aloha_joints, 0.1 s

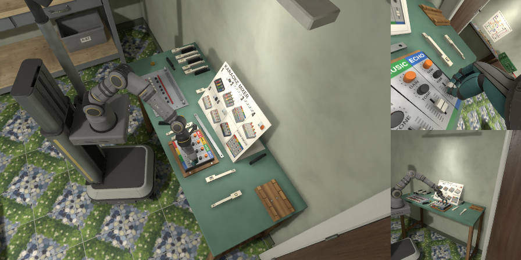R joints -2 36 -31 94 -17 27 59, 522 -258 62, 1 -1 -100, 42 -91 1, 8, tips 12 29 104, 19 50 105, 5 50 105. Torso joints 502. Base. Camera 497 -791 1247, 3 51 -86, 100 -5 1
[-0.033, 0.626, -0.544, 1.649, -0.305, 0.471, 1.037, 0.10, 0.012, 0.029, 0.104, 0.019, 0.050, 0.105, 0.005, 0.050, 0.105, 0.502, 0.000, 0.000, 0.000]

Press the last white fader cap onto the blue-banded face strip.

[-0.035, 0.639, -0.546, 1.653, -0.305, 0.456, 1.046, 0.00, 0.014, 0.050, 0.095, 0.018, 0.040, 0.101, 0.005, 0.040, 0.100, 0.502, 0.000, 0.000, 0.000]
